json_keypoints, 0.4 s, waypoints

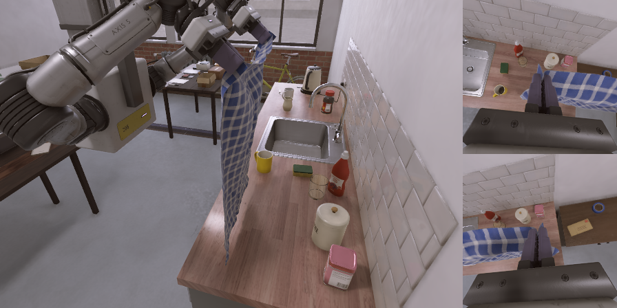R 561 -253 1591, 76 0 -65, 0 -100 0, 3. L 561 97 1591, 76 0 -65, 0 -100 0, 3. Camera 711 -781 1722, -24 81 -54, 96 28 -1
{"right": {"points": [469.8, -252.4, 1669.4, 560.7, -241.3, 1590.9, 560.7, -264.0, 1591.0]}, "left": {"points": [469.9, 96.7, 1669.3, 560.8, 85.4, 1591.0, 560.9, 108.1, 1591.1]}}

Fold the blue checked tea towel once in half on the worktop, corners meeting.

{"right": {"points": [468.7, -251.9, 1677.2, 560.3, -240.1, 1599.5, 560.3, -265.3, 1599.8]}, "left": {"points": [468.0, 96.3, 1676.4, 559.7, 83.8, 1599.0, 559.7, 109.2, 1599.0]}}
